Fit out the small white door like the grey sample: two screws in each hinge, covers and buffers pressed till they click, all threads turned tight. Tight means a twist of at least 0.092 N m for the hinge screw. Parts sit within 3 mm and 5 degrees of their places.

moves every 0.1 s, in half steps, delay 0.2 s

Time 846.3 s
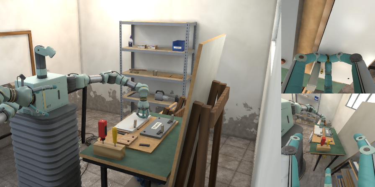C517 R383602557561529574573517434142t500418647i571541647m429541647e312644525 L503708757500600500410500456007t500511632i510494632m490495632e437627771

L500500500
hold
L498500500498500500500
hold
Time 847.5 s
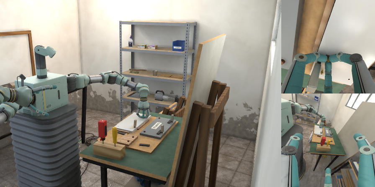C517 R383602557561529574573517434142t500418647i571541647m429541647e312644525 L503708757500600500410500456007t500512632i510494632m490495632e437627771

L498498500
hold
L498500500
L498500500
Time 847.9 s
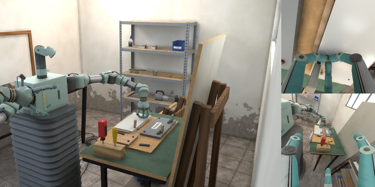C517 R383602557561529574573517434142t500418647i571541647m429541647e312644525 L503708757500600500410500456007t500512632i510494632m490495632e437627771

hold
L498498500
hold
Lt500501500i501500500m499500500
Lt500503500i502499500m498499500
Lt500504500i504498500m497498500
Lt500505500i504497500m496497500
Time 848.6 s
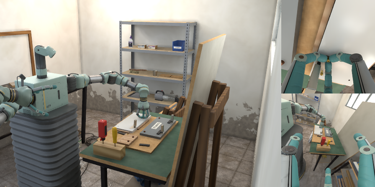C517 R383602557561529574573517434142t500418647i571541647m429541647e312644525 L503709757500600500410500456007t500512632i510494632m490495632e438627771

Lt500504500i504497500m495497500
hold
hold
Li501499501
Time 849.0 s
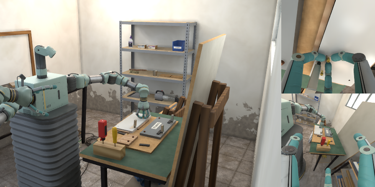C517 R383602557561529574573517434142t500418647i571541647m429541647e312644525 L503709757500600500410500456019t500518632i515491632m485492632e438627770

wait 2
Lm500499500
hold
L496496499
L496488499
L494480497500500498500
L490468488501500494500
L482458476500500488500i499501499
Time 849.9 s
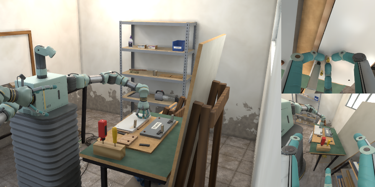C517 R383602557561529574573517434142t500418647i571541647m429541647e312644525 L503708757500600500410500456021t500518632i516491633m484491632e437627771

L467450457502500480500i500501500
L456446441501500470500
L445446423503500462500m500501500
L438446414502500458500
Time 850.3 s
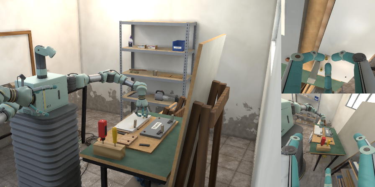C517 R383602557561529574573517434142t500418647i571541647m429541647e312644525 L500702752508600501411508456020t500518632i516491632m484490632e430624778

L434448407502500456500
L434452405502500456500
L436458405503500460500
L442466404502500468500
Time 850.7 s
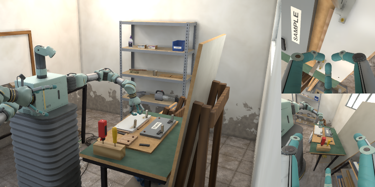C517 R383602557561529574573517434142t500418647i571541647m429541647e312644525 L491692737534594503416531456020t500518632i516491633m484491632e421624785

Re500500500 L451482402499500484500e547490464
L461498399498500500500
L474518398498500520500
L482532397498500534500
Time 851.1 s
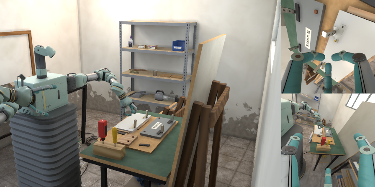C517 R383602557561529574573517434142t500418647i571541647m429541647e312644525 L481688720549587503422545456020t500518632i516491633m484491632e427623781

L487544394496500542500
L487544394496500544500
L486546396496502544500
L487544402496502544500
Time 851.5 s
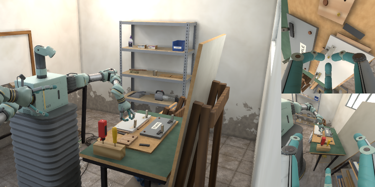C517 R383602557561529574573517434142t500418647i571541647m429541647e312644525 L478694702532595502415529456020t500518632i516491633m484491632e443622765

L489542415495500538500
L492538431497500530500
L494528456496500520500
L496518477
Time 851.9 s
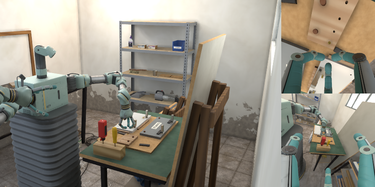C517 R383602556561529574573517434142t500418647i571541647m429541647e312644525 L476702685507600501411506456020t500518632i516491633m484491632e452626749

L497508491499500504500
hold
hold
hold
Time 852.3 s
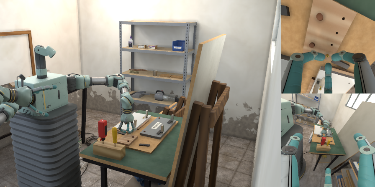C517 R383602557561529574573517434142t500418647i571541647m429541647e312644525 L475705680500600500410500456020t500518632i516491633m484491632e454627745

L500498502
hold
L499498504
L501498504
hold
L499498504
hold
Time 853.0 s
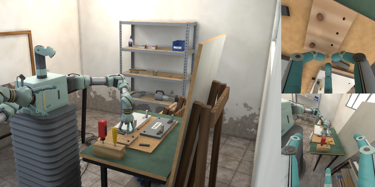C517 R383602557561529574573517434142t500418647i571541647m429541647e312644525 L475706680500600500410500456020t500518632i516491633m484491632e454627745

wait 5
L500502500
L500508500
L500516500
L500518502
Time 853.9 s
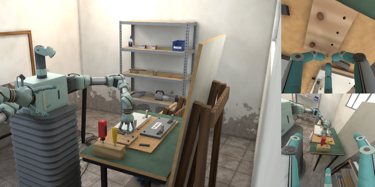C517 R383602557561529574573517434142t500418647i571541647m429541647e312644525 L475706681500600500410500456020t500518632i516491633m484491632e454628745

L500520502
L498516502
L498510502
hold
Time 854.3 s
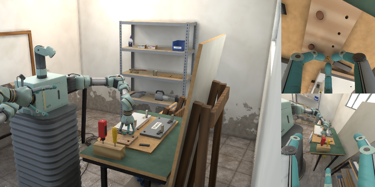C517 R383602557561529574573517434142t500418647i571541647m429541647e312644525 L476709681500600500410500456020t500518632i516491633m484491632e454629744

L498500502
Lt500496500i496501500m503501500
Li496502500m504502500
Lt500496500i496502500
Lt500496500i496502500m504502500
